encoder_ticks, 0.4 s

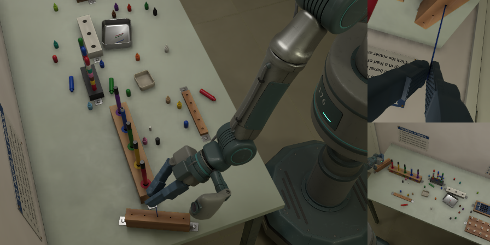R joints -21 48 108 23 -33 -10, 720 212 159, 83 9 -56, -10 99 1, 2. Torso joints 235. Base. Camera 755 701 1217, -13 -54 -83, -97 24 -1
1806,2592,3276,2307,1670,1932,2,235,0,0,2048

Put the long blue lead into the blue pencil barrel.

1810,2527,3291,2342,1718,1884,0,235,0,0,2048
